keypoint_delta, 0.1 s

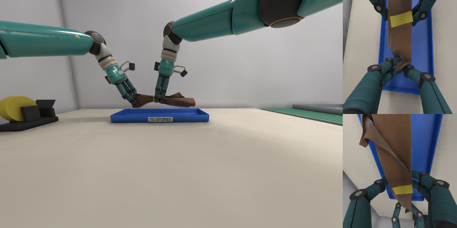R -46 29 488, -23 96 15, -3 14 -99, 41, tips 0 -30 145, 12 29 147, -12 29 147. L -157 43 484, 46 86 22, 2 23 -97, 0, tips 0 6 146, 12 -4 148, -12 -2 146. Base. Head -1 12. Camera 119, 0 20 98, 100 0 0

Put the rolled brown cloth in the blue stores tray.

R500508500500502486500498515t500525491i500481494m500480494 L500510500500500500500500500t500476486i500522488m500516491 B500500500
